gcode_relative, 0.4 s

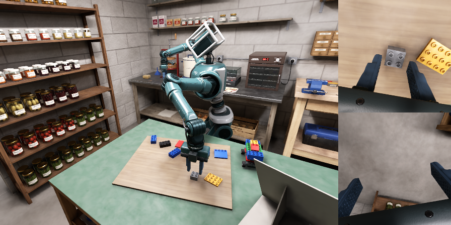R 396 -309 218, 0 0 -100, 0 100 0, 110. L 126 712 56, 1 -1 -100, -96 28 -1, 41. Base. Camera 136 1304 597, 13 -90 -41, -99 -13 -5

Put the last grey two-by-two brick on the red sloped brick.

T2 G91 G1 X-0.2 Y0.4 Z-10.9 A-0.1 B0.0 C0.5 S41.4
